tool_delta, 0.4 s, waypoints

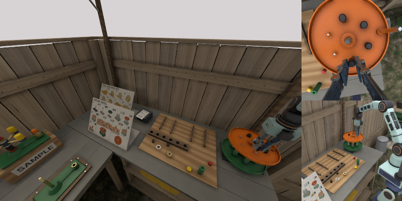R 591 517 305, 0 100 1, 92 0 -40, 20. Base. Camera 727, 0 57 82, 100 0 0

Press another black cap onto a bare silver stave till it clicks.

R501505502499501502480 B500500500
